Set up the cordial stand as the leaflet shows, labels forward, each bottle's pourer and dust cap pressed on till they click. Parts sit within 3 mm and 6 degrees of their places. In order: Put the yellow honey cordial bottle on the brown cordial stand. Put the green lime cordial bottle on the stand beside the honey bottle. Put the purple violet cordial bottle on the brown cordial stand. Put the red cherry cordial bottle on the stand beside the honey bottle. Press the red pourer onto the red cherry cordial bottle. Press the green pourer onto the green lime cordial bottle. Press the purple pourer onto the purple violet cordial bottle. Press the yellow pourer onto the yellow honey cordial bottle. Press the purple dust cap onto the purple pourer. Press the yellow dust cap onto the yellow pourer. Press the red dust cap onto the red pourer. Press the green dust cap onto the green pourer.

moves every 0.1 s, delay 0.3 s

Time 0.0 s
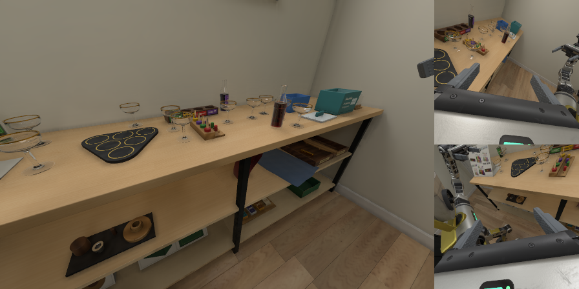C529 R564499290415549521535520592110e630536252 L437492299573533560568481429110e373530228 E494529

hold
E510498
E535495
E569489
E598485
E613482
E609483
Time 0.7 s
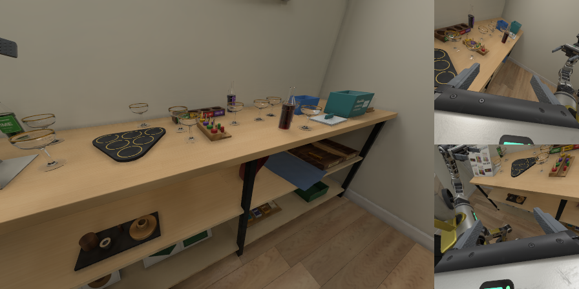C528 R568499285417549527541520589110e632536242 L443493304577533555562481424110e373530237 E498528

E585487
E551492
hold
hold
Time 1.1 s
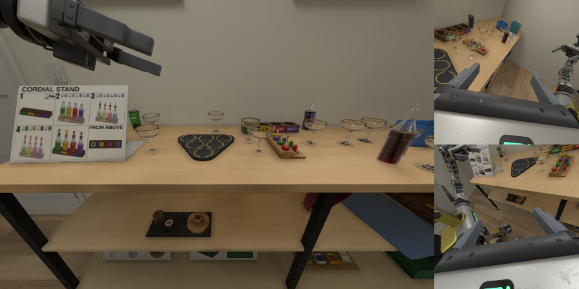C524 R586501249438549561576520561110e625538183 L483494322593533515522481404110e390532293 E524524

hold
hold
hold
hold
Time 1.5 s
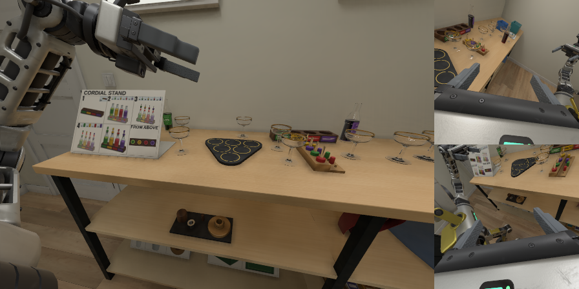C523 R588501239446549568583520551110e618538168 L494495324594533503510481402110e399532307 E531523

hold
R500497500e500497500 L500497500e500497500
R500492500e500492500 L500492500e500492500
R500487500e500487500 L500487500e500487500
R500483500e500483501 L500483500e500483500
R500479500e498477496 L500479500e500480500
R500475500e489464481 L500476500e502478502
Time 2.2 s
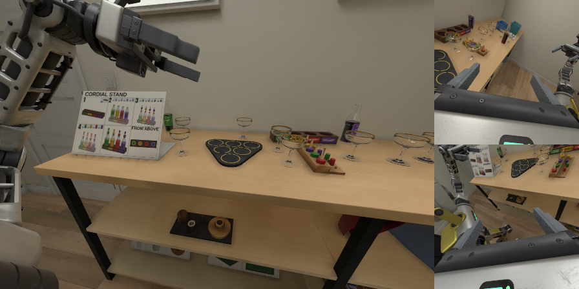C523 R588501239446549568583520551110e618538168 L495495324594533503510481402110e399532307 E531523

R500474500e483457474 L500475500e503478503
R500478500e492470488 L500479500e501480501
R500481501e498480498 L500481500e500481500
R500482501e499481499 L500482500e500482500
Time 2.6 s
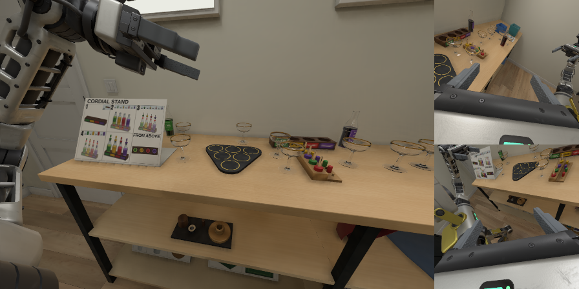C523 R588500239446549568583520551110e616536164 L495493324594533503510481402110e400533307 E531523

R500482500e499481498 L500482500e500483500
R500482500e499482499 L500483500e500483500
R500484500e501484501 L501484500e500484500
R500485500e503488504 L500485500e499484499
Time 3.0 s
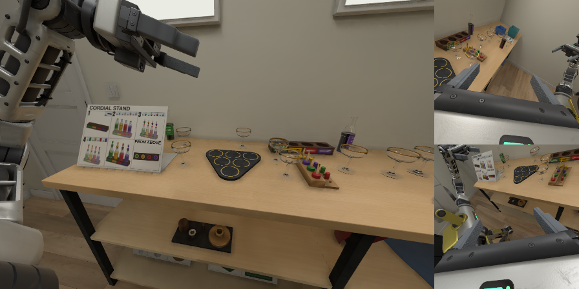C523 R588499239446549568583520551110e613532160 L494492324594533503510481402110e400532308 E531523

R500483500e501484501 L500484500e499483500
R500480500e497477496 L500480500e500481500
R500479500e498477497 L500480500e500480500
R501481500e502482502 L499480500e499480500
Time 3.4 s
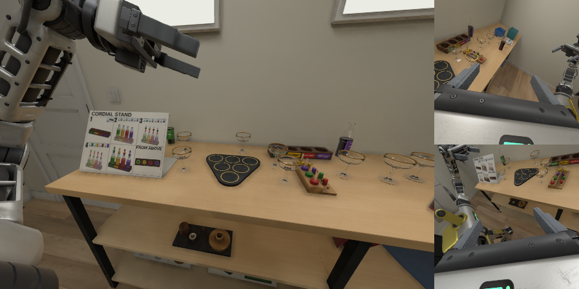C523 R588499239446549568583520551110e613533161 L495493324594533503510481402110e400532308 E531523

R500480500e503483504 L500480500e499479499
R500478500e502481503 L500479500e499478499
R500478500e501479502 L500478500e500478500
R500478500e497475497 L500477500e501478501
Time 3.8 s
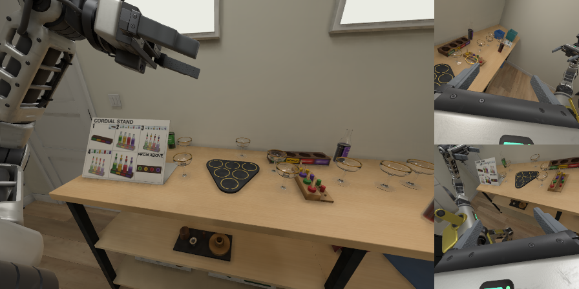C523 R588500239446549569583520551110e613533160 L494493324594533503510481402110e400533308 E531523

R500480501e500479500 L500480500e500480500
R500480500e500480500 L500480500e500480500
R500481500e502483503 L500481500e499480499
R500481500e502483503 L500481500e500481500
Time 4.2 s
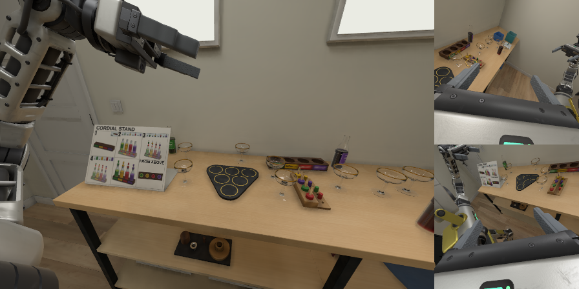C523 R588499239446549568583520551110e613533160 L495493324594533503510481402110e400532308 E531523

R500481500e500481500 L500481500e500481500
R500480500e499479498 L500481500e500480500
R500481500e507488509 L500481500e499480499
R500484500e516500526 L500484500e497482497
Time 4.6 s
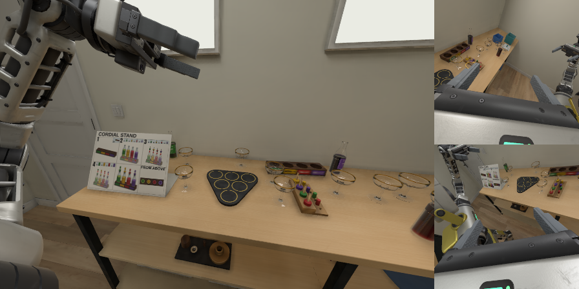C523 R588500239446549568583520551110e614534161 L495493324594533503510481402110e400532308 E531523

R500489501e514503524 L501489500e497486497
R500494501e505499509 L500494500e499492499
Re500498500
hold
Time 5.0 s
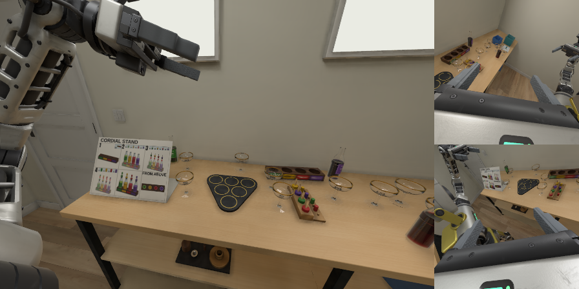C523 R588500239446549569583520551110e617537166 L495494324594533503510481402110e400533307 E531523

hold
hold
hold
B500500502
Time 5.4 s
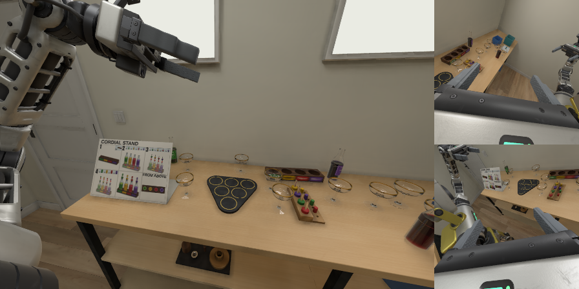C523 R588501239446549568583520551110e618538168 L494495324594533503510481402110e399532307 E531523

B500500510
B500500521
B500500533
B500500544
B500500554
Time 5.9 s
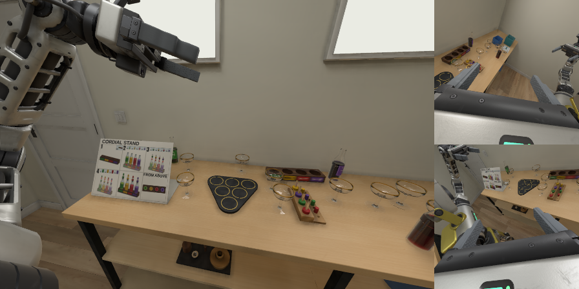C523 R588501239446549569583520551110e618538168 L494495324594533503510481402110e399532307 E531523

L499500500 B500500562
R499500501 B500500568
B500500573
B500500577
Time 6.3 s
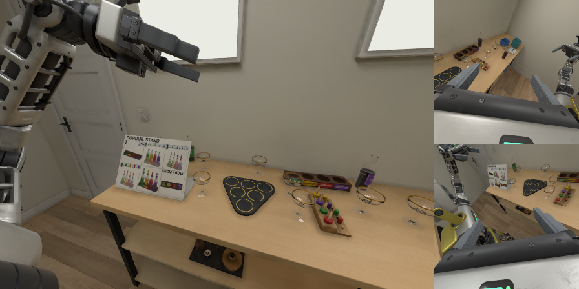C523 R588501239446549568583520551110e619538171 L494495324594533503510481402110e397532304 E531523

B500500579
B500500578
B500500575
B500500570
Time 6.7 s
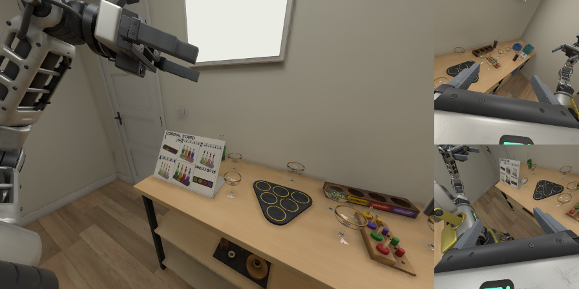C523 R588501239446549568583520551110e619538172 L494495324594533503510481402110e397532303 E531523

B500500565
B500500557
B500500548
B500500538
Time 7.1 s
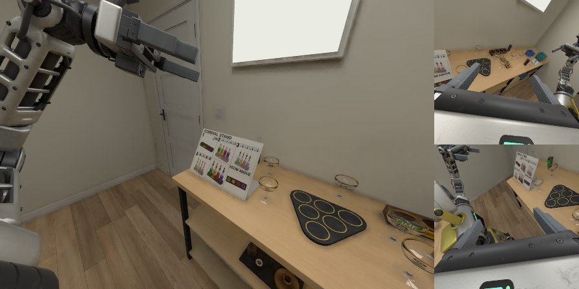C523 R588501239446549568583520551110e619538171 L494495324594533503510481402110e397532304 E531523

R501500499 L501500500 B500500527
B500500514
R501500499 B501500506
L501500500 B504500508
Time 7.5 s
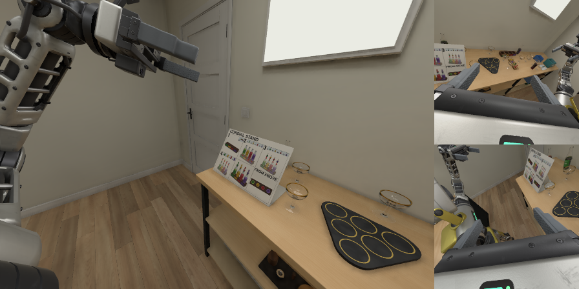C523 R588501239446549568583520551110e618538168 L494495324594533503510481402110e399532306 E531523

B509500518
R500500502 B515500529
B521501540
L500500501 B525501549
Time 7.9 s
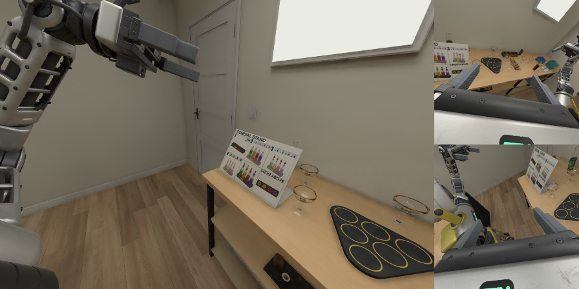C523 R588501239446549569583520551110e619539170 L494495324594533503510481402110e399532307 E531523

L499500501 B529502556
R500500501 B533502563
B536502569
B538502574
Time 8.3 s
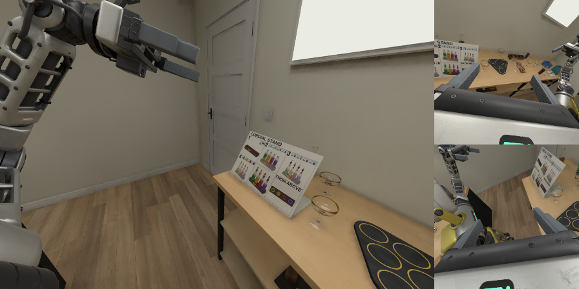C523 R588501239446549569583520551110e620538172 L494495324594533503510481402110e398532306 E531523

B539503578
B540503580
B541503580
R499500501 B541503579
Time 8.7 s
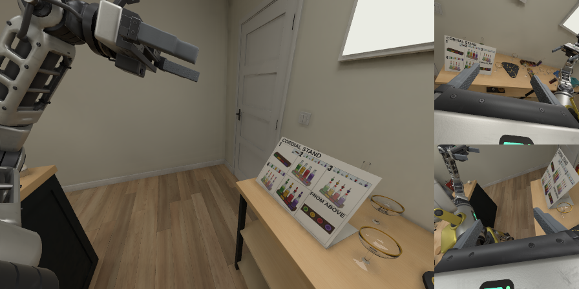C523 R588501239446549568583520551110e618538168 L494495324594533503510481402110e399532307 E531523

B540503577
B538503574
B535503569
B532502563
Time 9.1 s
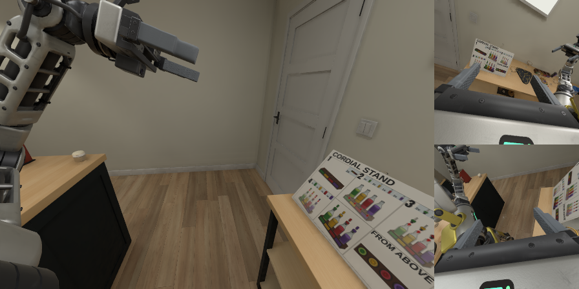C523 R588501239446549568583520551110e618538168 L494495324594533503510481402110e399532307 E531523

B528501555
B524501547
R500499498 B519501538
B515500528
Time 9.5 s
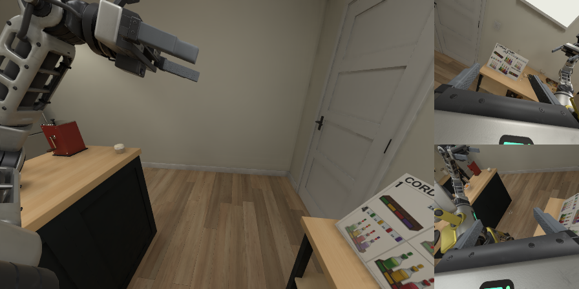C523 R588501239446549568583520551110e618538168 L494495324594533503510481402110e399532306 E531523

L500500499 B509500518
B504500508
R500500498 L501500499
hold
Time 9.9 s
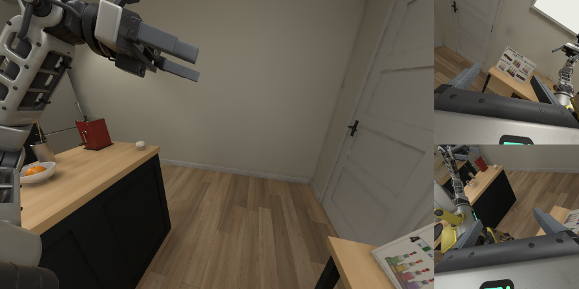C523 R588501239446549568583520551110e619538169 L494495324594533503510481402110e399532306 E531523

hold
hold
hold
hold
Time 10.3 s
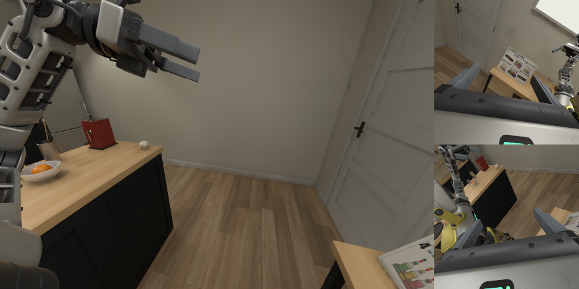C523 R588501239446549569583520551110e618539169 L495495324594533503510481402110e399532307 E531523

E496500
E481500
E457499
E428499
E399498
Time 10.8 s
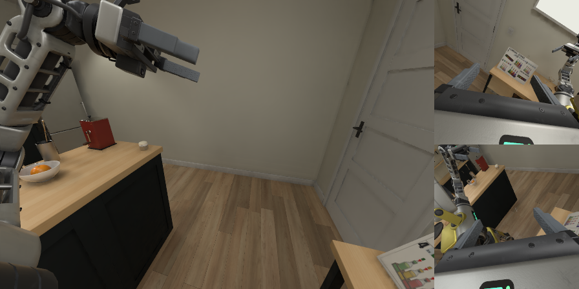C523 R588501239445549568583520552110e619539170 L494495324594533504511481402110e399532306 E531523

E374497
E354497
E340497
E331497
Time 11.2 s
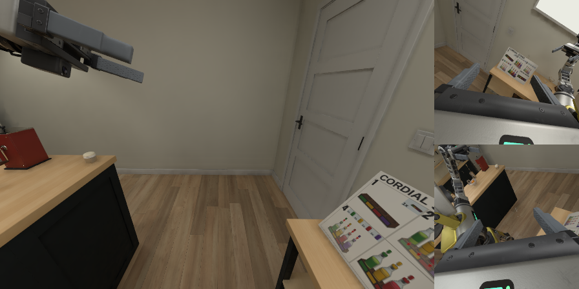C522 R580501266427549548563520575110e631539209 L464495316588533533541481411110e380532270 E513523

E329496
E334496
E345496
E362497
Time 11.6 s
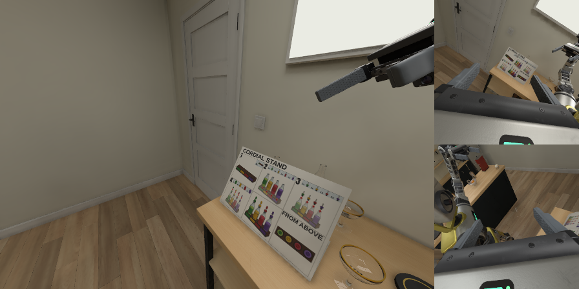C522 R538501307413549490500520598110e614539295 L417495272547533582588481457110e381532182 E473522

E385498
E412498
E442499
hold
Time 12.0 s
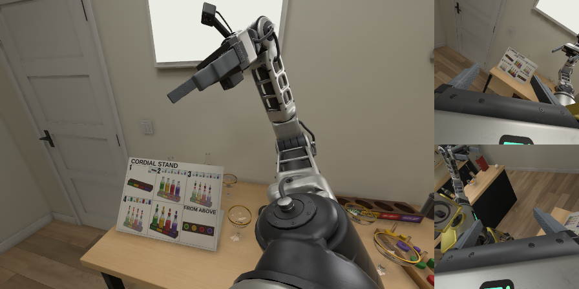C521 R482502312438549439440520577110e549539349 L408495210487533593596481521110e435533117 E435521

hold
hold
hold
hold
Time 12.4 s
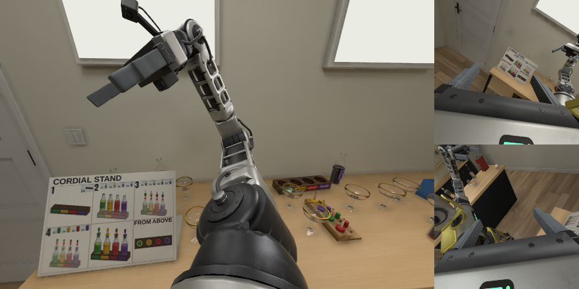C520 R462502304455549425423520560110e517539357 L415496187464533587588481544110e465533104 E421521

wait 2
R493507508501502500500
R486514517501504500500
R478522527501507500500
R473527533502510500500
R470529536503511500500
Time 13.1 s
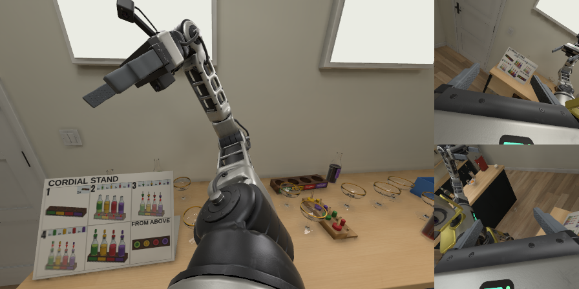C520 R460503305455549426423520560110e514541357 L416496186463533587587481545110e466533103 E420521

R470528537504512500493e501517497
R470528538504514499500e507512498
R470528539505516499488
R469529538505516499500
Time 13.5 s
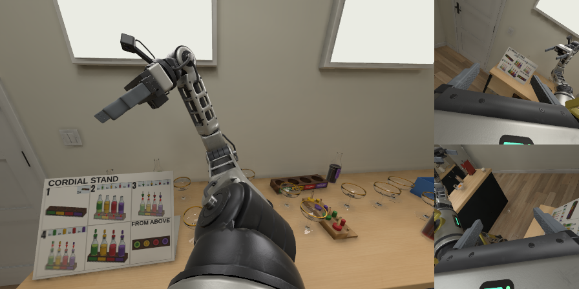C520 R449513318446551433431518570110e505553356 L416496186463533587587481545110e466533103 E420521

R469529538504516499493
R470528539504516499500
R470528539504516499494
R470529538505516498500
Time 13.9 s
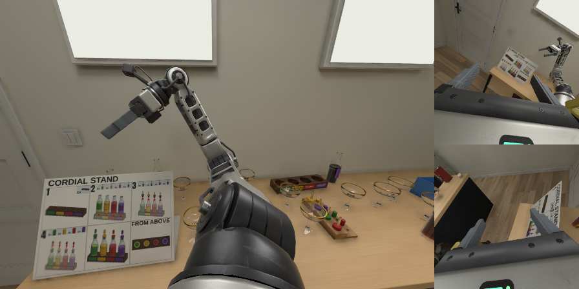C520 R436526335434555449448515584096e507559355 L416496186463533587587481545110e466533103 E420521

R471530537505515498494
R471530537504514498500
R471530537504514498494
R471530537504514498500
